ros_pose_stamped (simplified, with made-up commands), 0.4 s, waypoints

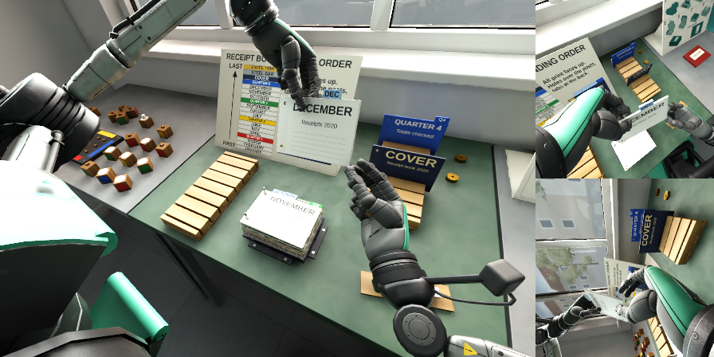R 448 144 958, 28 83 48, 90 -5 -44, 19, tips 15 30 125, 24 64 125, 7 64 126, -10 40 66, -21 39 59. L 493 265 1028, -40 -44 -80, -91 10 40, 0, tips 14 -39 124, 24 -54 125, 4 -52 125, -10 -43 56, -22 -42 51. Base. Head 38 36. Camera 151 54 1240, 52 50 -69, 60 -79 -12
right_pose: {position: {x: 0.4475, y: 0.1436, z: 0.9578}, orientation: {x: -0.477, y: -0.181, z: -0.544, w: 0.666}}
right_gripper: {position: 0.0191}
right_thumb: {thumb_x: 0.0147, thumb_y: 0.0299, thumb_z: 0.1245}
right_index: {index_x: 0.0239, index_y: 0.0640, index_z: 0.1255}
right_middle: {middle_x: 0.0065, middle_y: 0.0640, middle_z: 0.1255}
right_ring: {ring_x: -0.0099, ring_y: 0.0405, ring_z: 0.0659}
right_little: {little_x: -0.0215, little_y: 0.0390, little_z: 0.0592}
left_pose: {position: {x: 0.4932, y: 0.2652, z: 1.0276}, orientation: {x: 0.670, y: -0.674, z: 0.015, w: 0.312}}
left_gripper: {position: 0.0000}
left_thumb: {thumb_x: 0.0139, thumb_y: -0.0391, thumb_z: 0.1238}
left_index: {index_x: 0.0241, index_y: -0.0537, index_z: 0.1249}
left_middle: {middle_x: 0.0038, middle_y: -0.0518, middle_z: 0.1248}
left_ring: {ring_x: -0.0100, ring_y: -0.0429, ring_z: 0.0559}
left_little: {little_x: -0.0220, little_y: -0.0421, little_z: 0.0508}
base: {forward: 0.0000, left: 0.0000, turn_left: 0.000}
head: {pan: 0.663, tilt: 0.623}

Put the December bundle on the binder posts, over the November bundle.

right_pose: {position: {x: 0.4576, y: 0.1706, z: 0.9683}, orientation: {x: -0.471, y: -0.163, z: -0.534, w: 0.683}}
right_gripper: {position: 0.0110}
right_thumb: {thumb_x: 0.0148, thumb_y: 0.0328, thumb_z: 0.1245}
right_index: {index_x: 0.0239, index_y: 0.0608, index_z: 0.1255}
right_middle: {middle_x: 0.0065, middle_y: 0.0599, middle_z: 0.1256}
right_ring: {ring_x: -0.0100, ring_y: 0.0406, ring_z: 0.0651}
right_little: {little_x: -0.0212, little_y: 0.0390, little_z: 0.0592}
left_pose: {position: {x: 0.4933, y: 0.2654, z: 1.0276}, orientation: {x: 0.669, y: -0.674, z: 0.015, w: 0.312}}
left_thumb: {thumb_x: 0.0145, thumb_y: -0.0591, thumb_z: 0.1157}
left_index: {index_x: 0.0221, index_y: -0.0447, index_z: 0.1209}
left_middle: {middle_x: 0.0056, middle_y: -0.0404, middle_z: 0.1185}
left_ring: {ring_x: -0.0104, ring_y: -0.0423, ring_z: 0.0562}
left_little: {little_x: -0.0216, little_y: -0.0421, little_z: 0.0507}
